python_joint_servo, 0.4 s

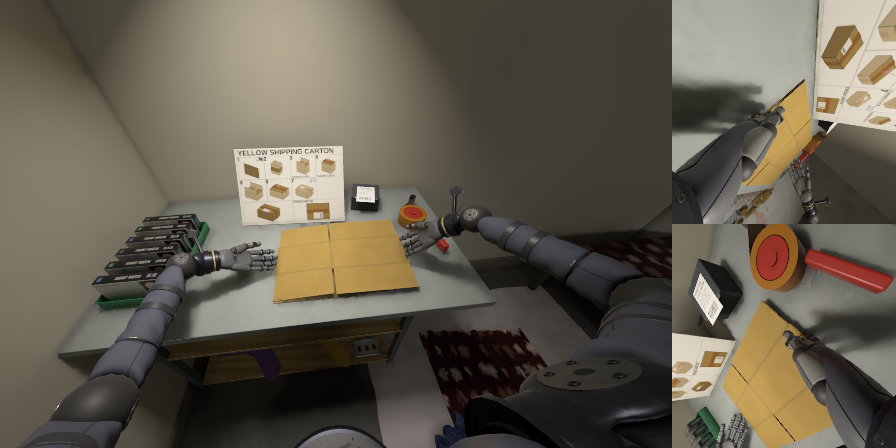R joints 23 72 -33 88 -69 46 -89, 560 -383 900, 43 89 -18, 31 -33 -89, 32, tips 56 104 75, 26 141 100, 5 160 92, -17 152 87, -39 121 88. L joints 45 13 -31 48 104 -66 75, 658 21 893, 0 -95 32, -31 30 90, 29, tips 55 -104 74, 26 -141 100, 6 -154 101, -16 -146 95, -40 -122 87. Torso joints 678. Base. Head -19 41. Camera 128 -28 1397, 71 -24 -66, -33 -95 0
right.servo_j([0.397, 1.257, -0.579, 1.529, -1.213, 0.805, -1.549])
right.gripper.move(0.032)
right.move_thumb(0.056, 0.104, 0.075)
right.move_index(0.026, 0.141, 0.100)
right.move_middle(0.005, 0.160, 0.092)
right.move_ring(-0.017, 0.152, 0.087)
right.move_little(-0.039, 0.121, 0.088)
left.servo_j([0.780, 0.235, -0.534, 0.839, 1.812, -1.156, 1.301])
left.gripper.move(0.029)
left.move_thumb(0.055, -0.104, 0.074)
left.move_index(0.026, -0.141, 0.100)
left.move_middle(0.006, -0.154, 0.101)
left.move_ring(-0.016, -0.146, 0.095)
left.move_little(-0.040, -0.122, 0.087)
torso.move(0.678)
base.move(0.000, 0.000, 0.000)
head.move(-0.332, 0.722)

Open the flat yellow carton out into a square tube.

right.servo_j([0.586, 1.282, -0.645, 1.676, -1.467, 0.929, -1.251])
right.gripper.move(0.013)
right.move_index(0.027, 0.143, 0.098)
right.move_middle(0.003, 0.142, 0.113)
right.move_ring(-0.019, 0.132, 0.109)
right.move_little(-0.040, 0.122, 0.085)
left.servo_j([0.784, 0.213, -0.507, 0.775, 1.853, -1.196, 1.245])
left.gripper.move(0.027)
left.move_index(0.027, -0.143, 0.098)
left.move_middle(0.002, -0.152, 0.104)
left.move_ring(-0.021, -0.143, 0.099)
left.move_little(-0.040, -0.123, 0.084)
